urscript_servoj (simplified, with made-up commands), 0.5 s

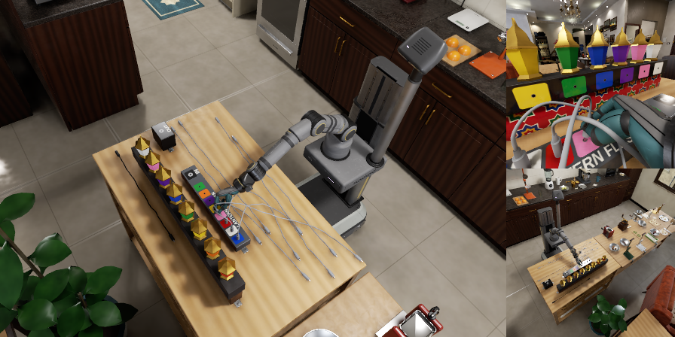R joints 1 48 6 66 -51 9 110, 757 45 63, 57 50 -66, 69 -72 4, 0, tips 20 42 100, 12 57 107, 5 38 53. Torso joints 416. Base. Camera 1178 746 1444, -38 -47 -80, -82 57 5
servoj([0.0173, 0.8334, 0.1008, 1.1604, -0.8903, 0.1525, 1.9192])
rq_move(255)
set_thumb([0.020, 0.042, 0.100])
set_index([0.012, 0.057, 0.107])
set_middle([0.005, 0.038, 0.053])
set_torso([0.416])
set_base([0.000, 0.000, 0.0000])

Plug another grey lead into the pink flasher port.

servoj([0.0741, 0.8420, 0.1999, 1.1331, -0.8642, 0.2072, 1.8477])
rq_move(253)
set_thumb([0.016, 0.052, 0.096])
set_index([0.018, 0.023, 0.094])
set_base([0.000, 0.000, 0.0002])
